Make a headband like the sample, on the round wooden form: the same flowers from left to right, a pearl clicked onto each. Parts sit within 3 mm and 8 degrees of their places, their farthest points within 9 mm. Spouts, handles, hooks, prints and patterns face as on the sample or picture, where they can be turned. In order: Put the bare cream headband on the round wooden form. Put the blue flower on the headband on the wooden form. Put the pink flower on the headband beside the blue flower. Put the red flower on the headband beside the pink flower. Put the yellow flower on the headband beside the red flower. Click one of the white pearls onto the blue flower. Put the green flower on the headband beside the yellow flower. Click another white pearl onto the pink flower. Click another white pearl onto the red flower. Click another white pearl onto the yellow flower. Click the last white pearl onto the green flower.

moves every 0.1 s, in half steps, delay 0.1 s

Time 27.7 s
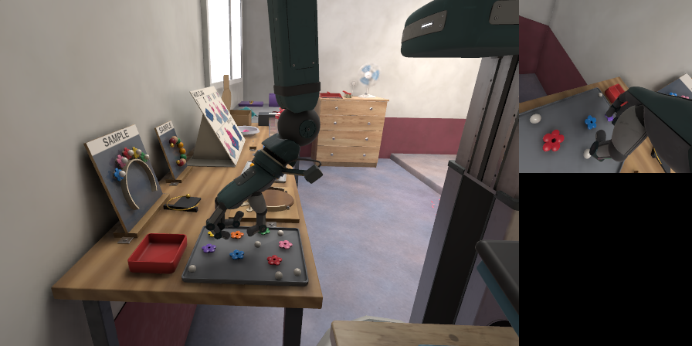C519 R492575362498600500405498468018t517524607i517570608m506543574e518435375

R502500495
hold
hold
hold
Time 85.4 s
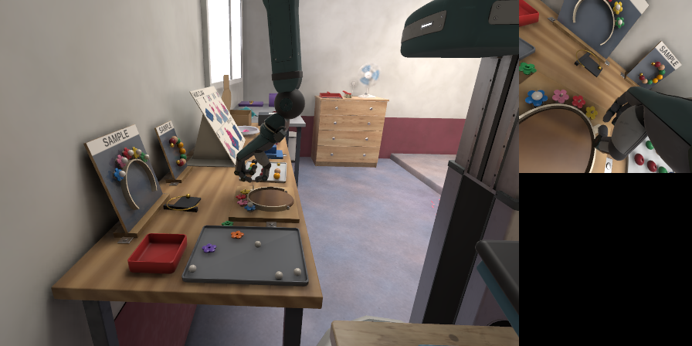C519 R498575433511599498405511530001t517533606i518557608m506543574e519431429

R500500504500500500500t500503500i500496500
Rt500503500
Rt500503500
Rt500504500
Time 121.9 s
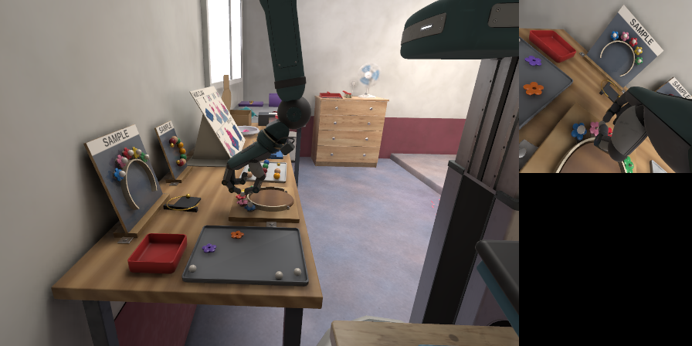C519 R491574410498600500401498512001t518534606i519556608m507544568e514434411

R499512503
R499514503500500500500
R498512501
R500510500
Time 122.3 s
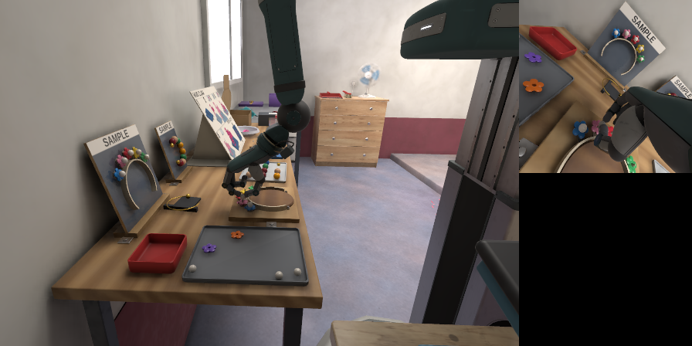C519 R491576410498600500401498512001t518534606i519556608m507544568e514436411

R500508500
hold
hold
hold
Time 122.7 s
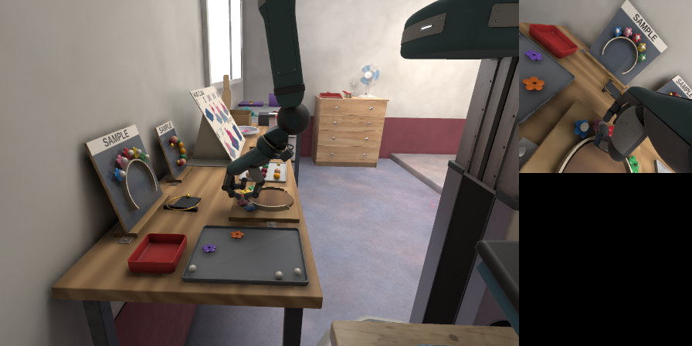C519 R491577410498600500401498512001t518534606i519556608m507544568e514438411

R502502499t500504498i501496498
R501504497t501511495i502490495
R501510497t502517490i504484490m500500499
R502518499t503521487i504481487m500500497
R502524499
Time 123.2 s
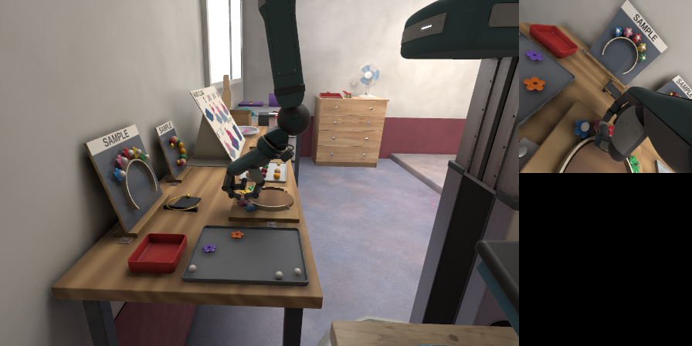C519 R491578410498600500401498512000t517535606i519557608m507544568e514438411

R502530499t503521488m500500497
Rm500501498
R500526500m500501498
R500514500
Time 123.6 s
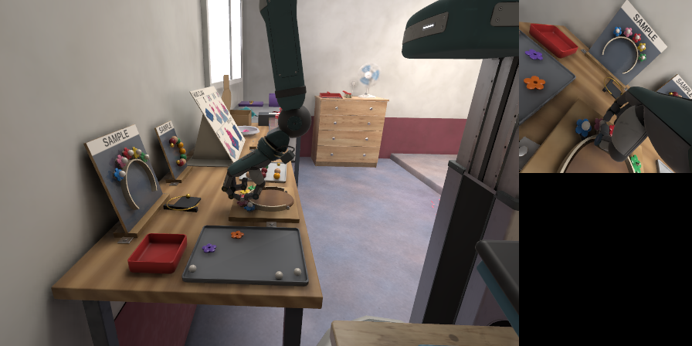C519 R491578410497600500401497512001t517535604i519558607m507544565e514439411

R502500499
R502500499
hold
R501502502
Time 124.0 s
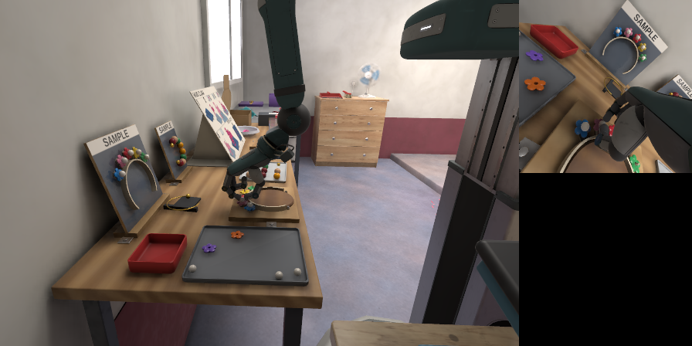C519 R491578410498600500401498512001t517535606i519557608m507545563e514438411

hold
Rt502516491i503484490
Rt501506497i501494497
Rt500499500i500501500
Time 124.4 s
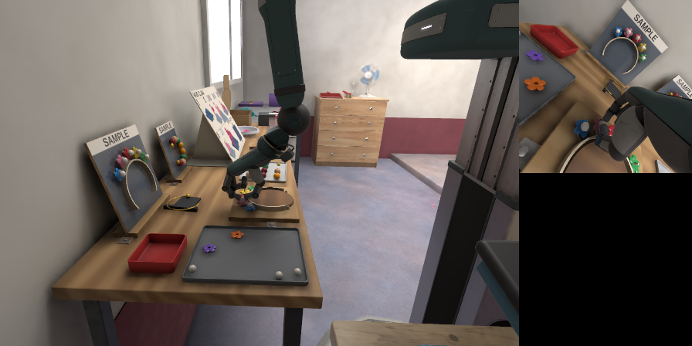C519 R491578410498600500401498512000t517535606i519557608m507545563e514438411

Rt500496501i499503500
Rt500494501i499505500
Rt500496500i499506500m500500501
Rm500499505
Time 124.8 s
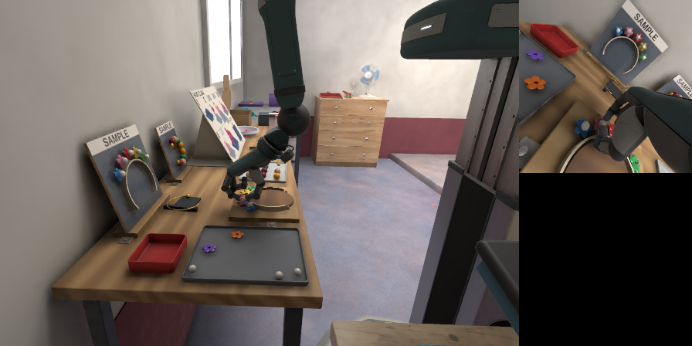C519 R491578410498600500401498512006t517531607i518560608m507545563e514438411

Rm500500506
Rm500500506
Rm500500506
hold
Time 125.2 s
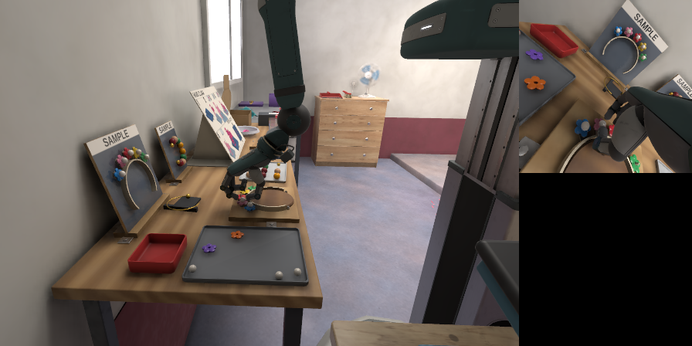C519 R491578410498600500401498512008t517531606i518564608m507544570e514438411

hold
R501498497m500500502
R499496494500498500500
hold
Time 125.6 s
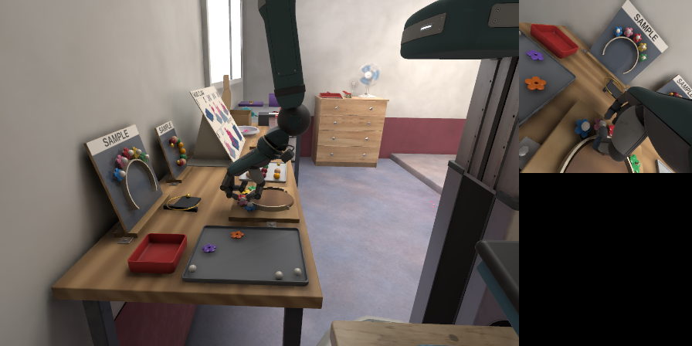C519 R491578410498600500401498512008t517531606i518564608m507544574e514438411

hold
hold
Rt501505500i501495500
hold
Rt500504500i500495500
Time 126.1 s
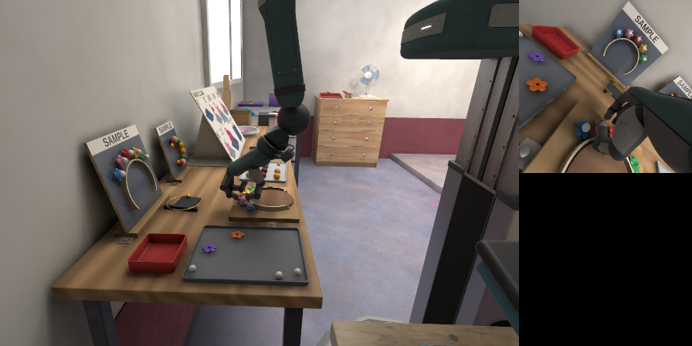C519 R491577409498600500401498511005t518533606i518561608m507544574e514438411

Rt500502500i501495500
Ri501495500
Rt500501500i500497500
Rt500499499i500498498m500500499
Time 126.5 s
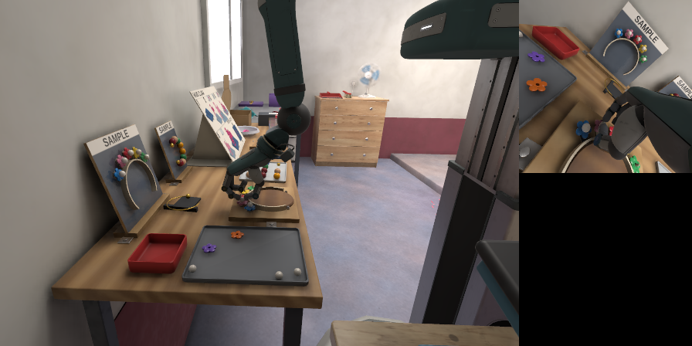C519 R491577409498600500401498511000t518535607i519557609m507544574e514438411

Rm500500497
Rt500502498i500497498
Rt500503499m500500497
Rm500500497
Rm500500497
hold
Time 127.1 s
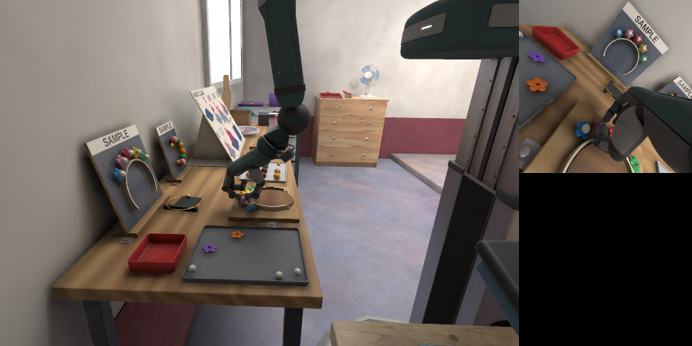C519 R491577409498600500401498511001t518534606i519556608m507544570e514438411

Rt501505498i501496499
R501502502t501511494i502490495
R500504504500502500500t502518490i503484490m500500498
R500512504t502522487i504481487m500500497
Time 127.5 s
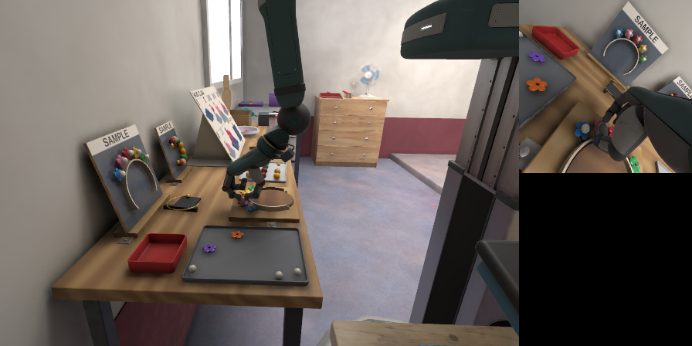C519 R491577409498600500401498511001t518534606i519556608m507544569e514438411

R502522504t503522486
R501530502m500500497
R501536502t503521487i504480487
R501536502i504480488m500501498
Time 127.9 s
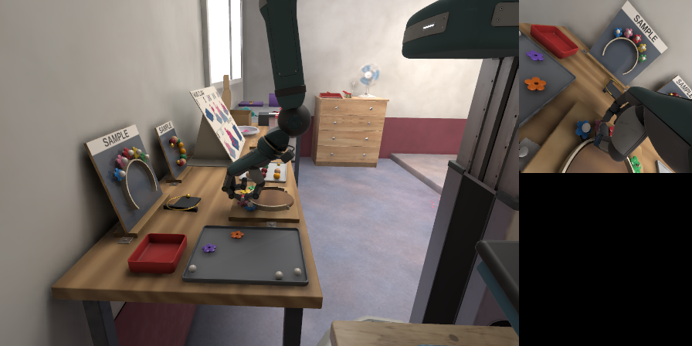C519 R491578410497600500401497512001t518534605i519556607m507544565e514438411

R501532502
R501518502
R501502502
R501500502
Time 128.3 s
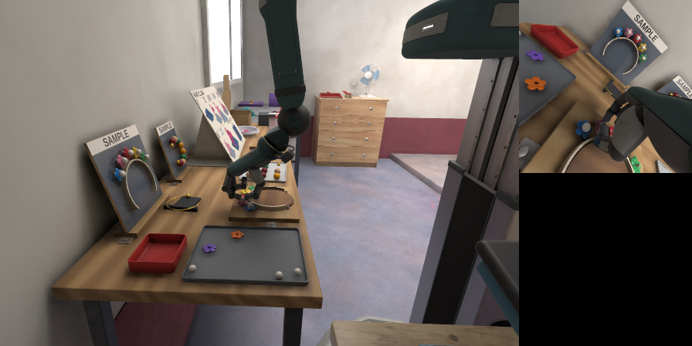C519 R491578410498600500401497512001t518534605i519556607m507545564e514438411

hold
R504504498
hold
Rt502517490i503485490m500500499
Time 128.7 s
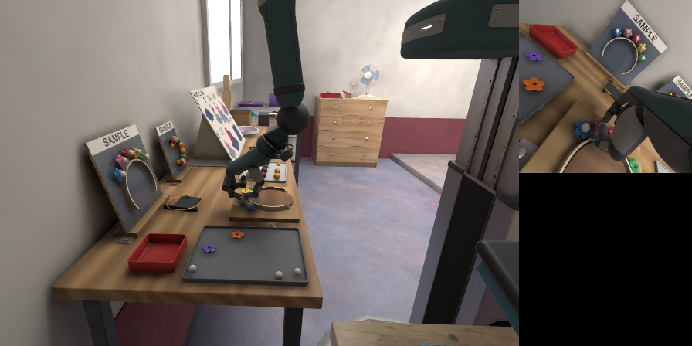C519 R491577410498600500401498512001t518534607i519555608m507545564e514437411

Rt501506497i501494497m500500499
Rt500499500i500501500m500500501
Rt500496501i499503500m500500501
Rt500494501i499505500
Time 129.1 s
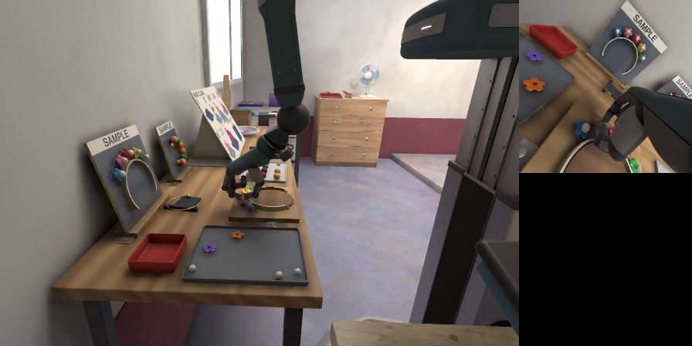C519 R491577410498600500401498512001t518534606i519556608m507545563e514437411

Rt500496500i499508500m500499505
Rt500499499i499507500m500500506
Rt500501499i500503500m500500506
Rm499500506
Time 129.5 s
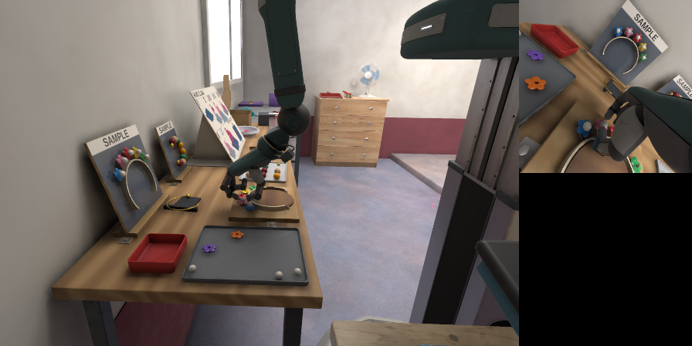C519 R491578410498600500401498512009t517530607i518564608m507544569e514438411

Ri500499500
hold
hold
R500490500m500500501
R501480497500498500500
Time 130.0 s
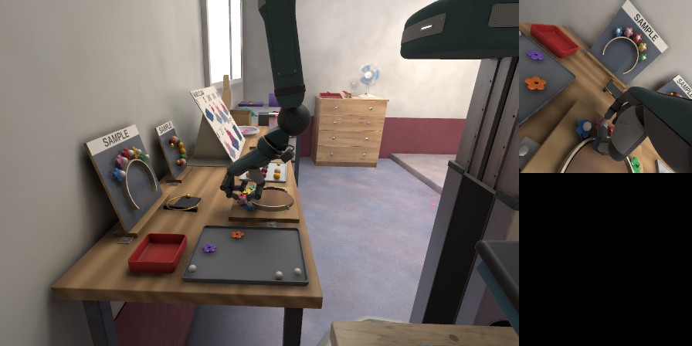C519 R491578410498600500401498512008t518530606i518564608m506544573e514438411

R509474476500494500500
R521478452500486500500
R530486428502478499500
R535496415504472498500
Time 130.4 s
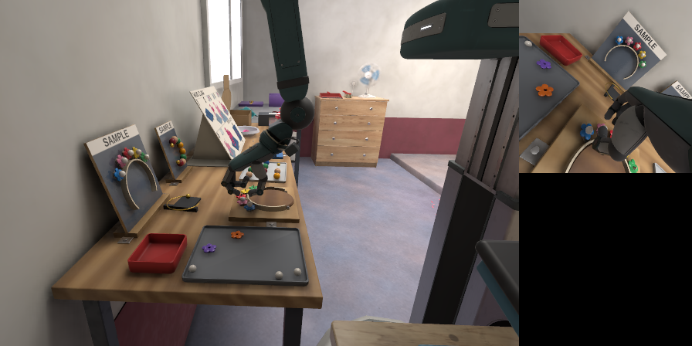C519 R493573405498600500400498507008t518531606i518564608m506544574e514434407

R534500413506468498500
R532500418506468498500
R530500424507468497500
R529500426507468497500
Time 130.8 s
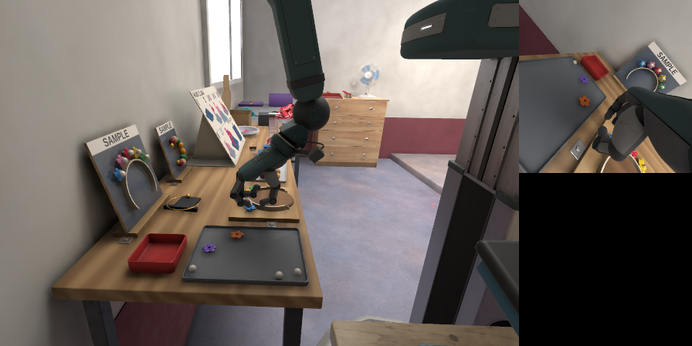C519 R500573389499600504401499485008t518531606i518564608m506544574e514433393

R529500426507468497500
R531500426506468498500
R532500423506468498500
R534500418504468498500
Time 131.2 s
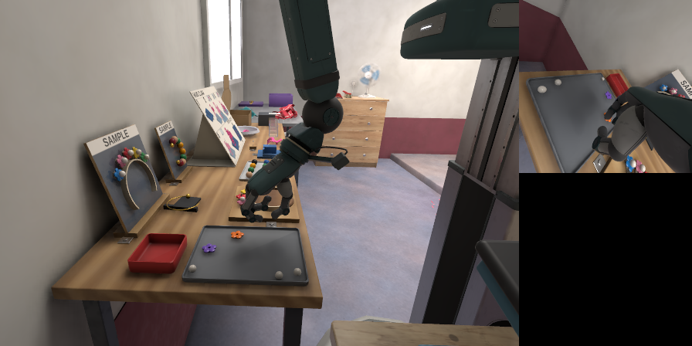C519 R506573374499600509407503462008t518531606i518564608m506544574e517432379

R538502412502468499500
R540502411500470500500
R534504427498478501500
R523506447498484501500
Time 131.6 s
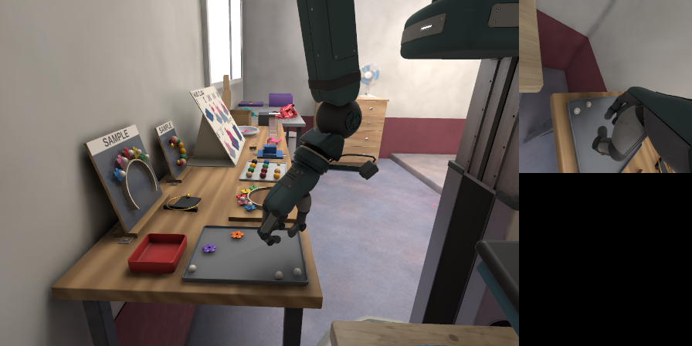C519 R514573357497599511418504442008t518531606i518564608m506544574e523432364

R513506470
hold
hold
hold
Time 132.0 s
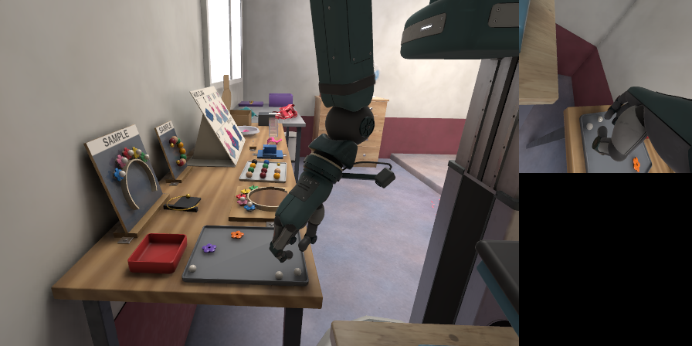C519 R517574349496599510423503437008t518531606i518564608m506544574e526433358

hold
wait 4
R501514497500498500500
R504528494
R507534495500498500500
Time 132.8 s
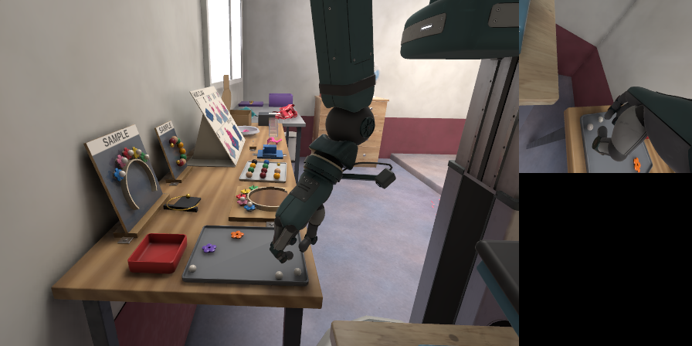C519 R517575349496599510423503436008t518531606i518564608m506544574e526434357

R503532497500498500500
R502526499
R502516499
R500506500
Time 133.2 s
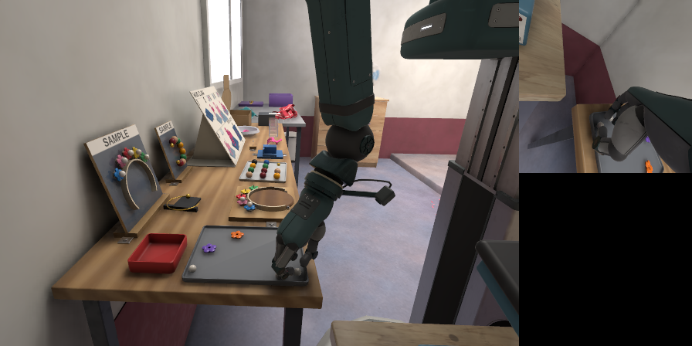C519 R518582348496599510424504435008t518531606i518564608m506544574e526441356

hold
hold
hold
Rt500505500i501495500
hold
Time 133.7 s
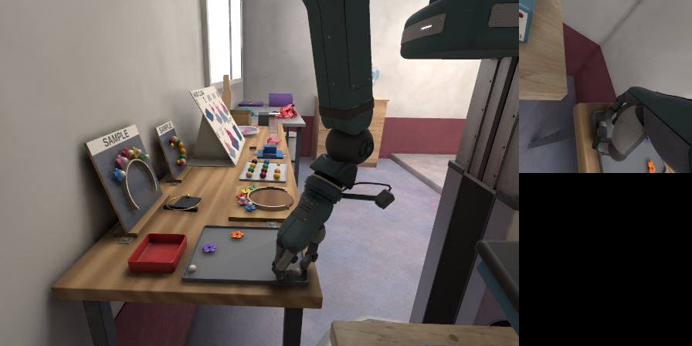C519 R518582348496599510424504435008t518531606i518564608m506544574e526442356

Ri501495500
Ri500495500
Ri500495500
Rt500497500i500499500
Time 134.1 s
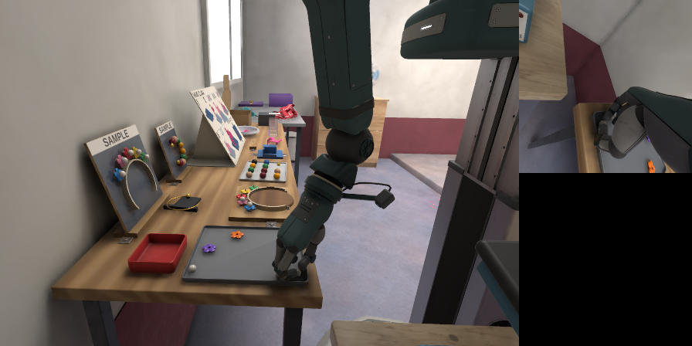C519 R517582348496599510424504435001t517535606i518558609m506544574e526442356

Rt500499499i500498498m500500499
Rm500500497
Rt500502499i500497499
Rt500504501i500496501m500500502
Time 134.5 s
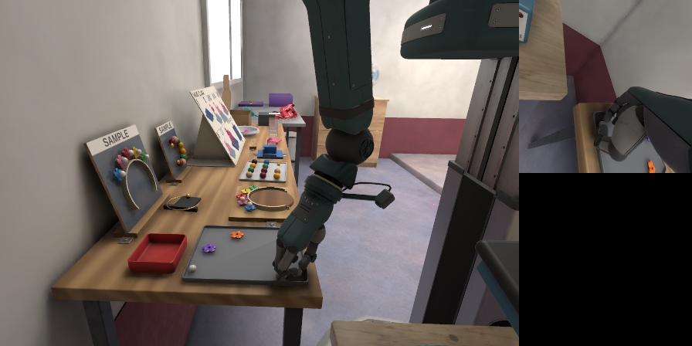C519 R518582348496599510424504435001t517534606i519556607m506544572e526442356

Rt500501500i500500501m500500503
Rt500502499i500499499m500500501
Rt501502498m500500497
R500496500t501503499i501497499
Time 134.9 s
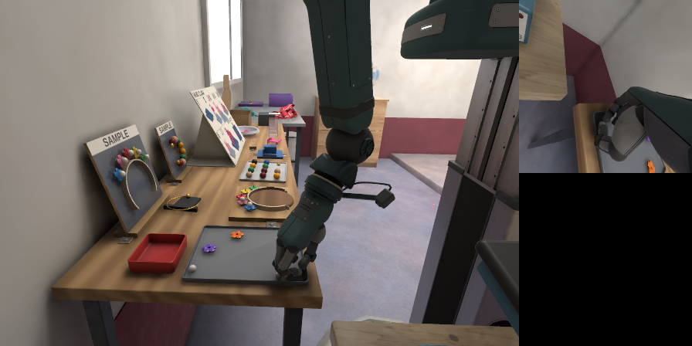C519 R518582348496599510424504435000t517534606i519556608m506544573e526442356

R500486500m500500497
R497470508500502500500m500500497
R491452524500508500500
R481454547500516500500t500503501i500498501m500500505
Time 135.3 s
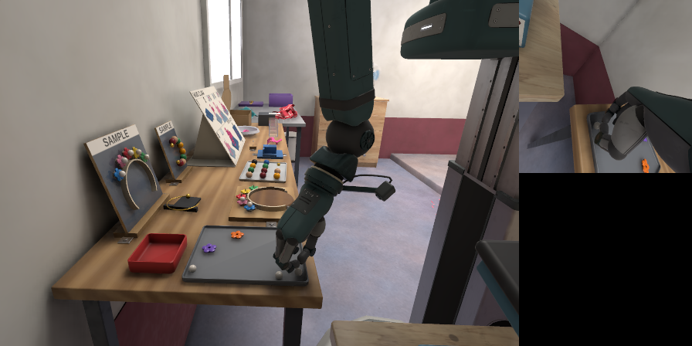C519 R517578349496599510423504436000t518537606i520553607m506544569e526439357

R470474576499526498500
R462492593499532498500t500504501
R459500596497534499500t500504500
R464500588497532499500t500501499i500497499m500500499
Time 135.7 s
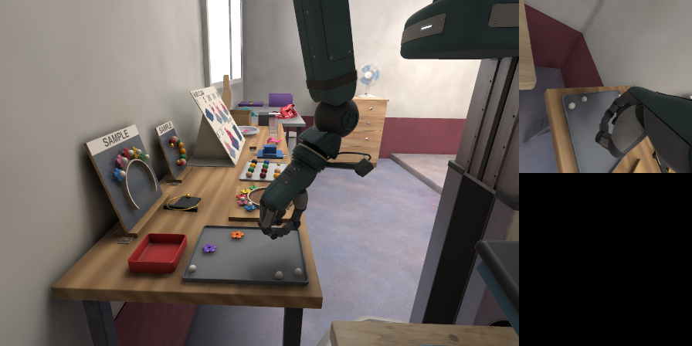C519 R511573365499600510412504452000t518540607i519552609m506543574e520432369

R480500554500520500500t500502498i500497498m500500497
R494500520500506500500
Rm500500497
Rm500500497
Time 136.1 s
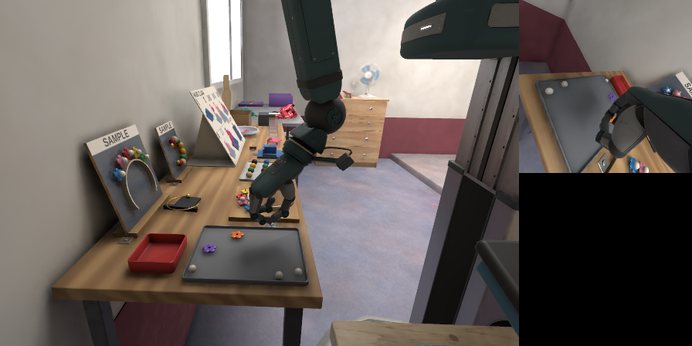C519 R507573374501600509407504463000t518540606i519551608m506544572e517432379

R503500492500498500500t500501499
R510500478500492500500t500498500i500503500m500500501
R518500457500486500500t500493500i499509500m500499503
R524502439503478501500t500491502i499512500m500499504
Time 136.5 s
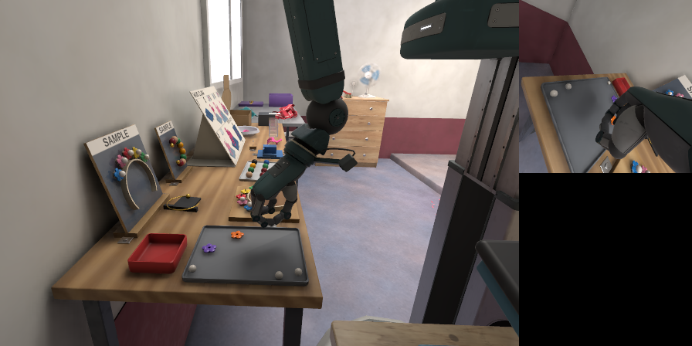C519 R509573371500600509409504460000t518539606i519552608m506544570e517432377

R530502428503472501500t500493501m500500502
R532502423503470503500t500496500m500501502
R532502427501474502500t500499499
R525502441500480500500
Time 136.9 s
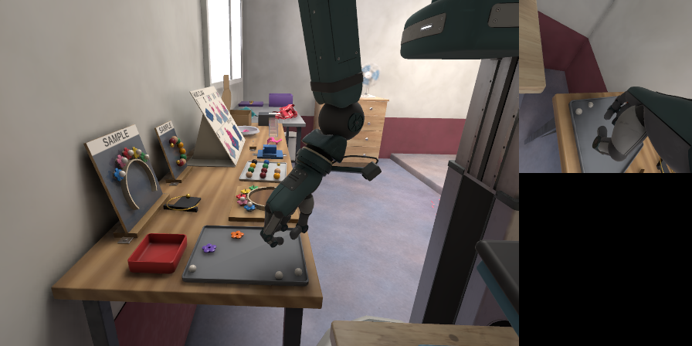C519 R514573356497599511418504442007t518531607i518563608m506543574e522433365

R516500461500488500500
R509500481
R504500494
R501500497500500500500
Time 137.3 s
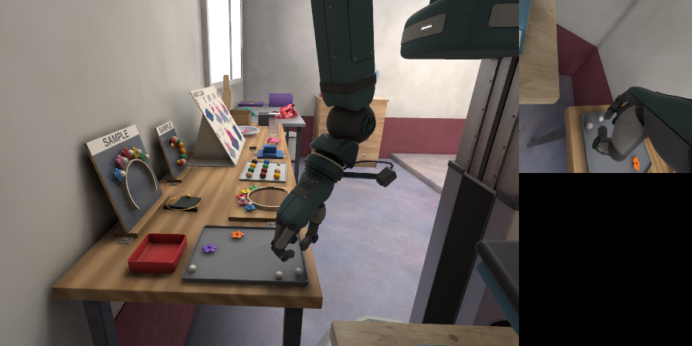C519 R517574350496599510423504436007t518531606i518564608m506544574e526433358

hold
hold
hold
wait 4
R502514499
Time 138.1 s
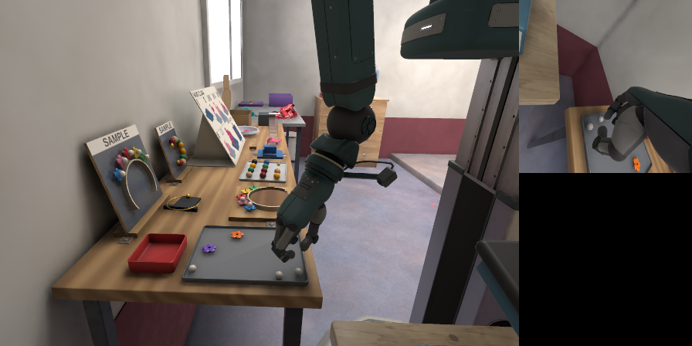C519 R517574349496599510423504436007t518531606i518564608m506544574e526433357

R505530496500498500500
R505538496
R502536495
R501526497
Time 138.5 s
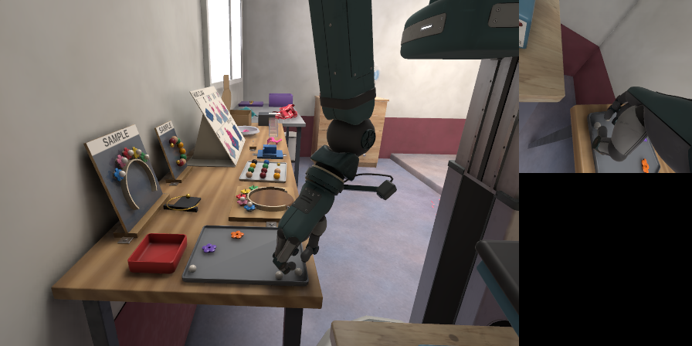C519 R518580349496599510424504436007t518531606i518564608m506544574e526438356

R502516499
hold
R500502500
hold
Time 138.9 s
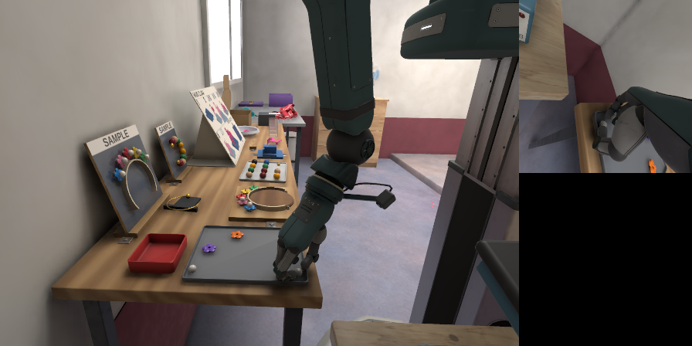C519 R518583348496599510424504435007t518531606i518564608m506544574e526442356

hold
hold
Rt500505500i500495500
hold
Ri500495500
